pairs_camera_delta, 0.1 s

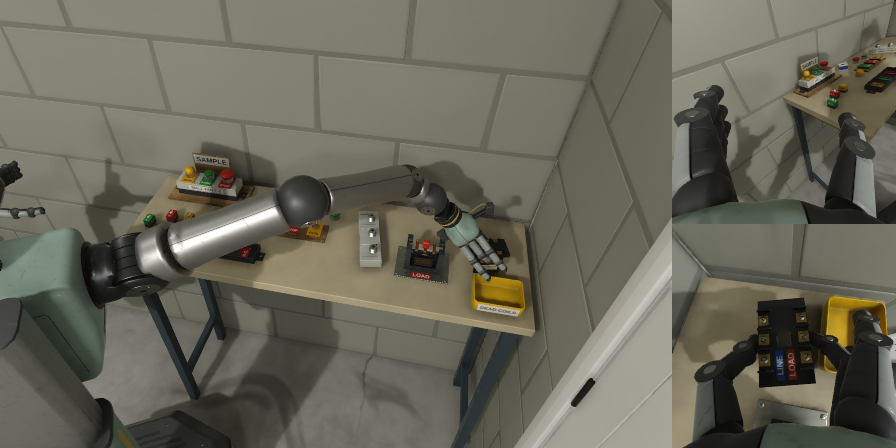R 384 62 1199, 71 52 48, 1 67 -74, 48, tips 0 -34 144, 23 82 144, 0 32 146, -23 82 144. L -802 -86 1209, 74 -42 53, 62 72 -30, 126, tips 0 76 145, 23 -74 147, 0 -74 147, -23 -74 147. Base. Camera 1853, 0 -72 -70

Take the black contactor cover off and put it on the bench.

R: position x=+0 y=+1 z=+0 rotation rx=+0.4 ry=+0.3 rz=-1.0 grip=-15 thumb thumb_x=+0 thumb_y=+42 thumb_z=-18 index index_x=+0 index_y=+0 index_z=+0 middle middle_x=+0 middle_y=-57 middle_z=-34 ring ring_x=+0 ring_y=+0 ring_z=+0 | L: position x=+0 y=+0 z=+0 rotation rx=+0.0 ry=+0.1 rz=-0.1 | base forward=+0 left=+0 turn_left=+0.0
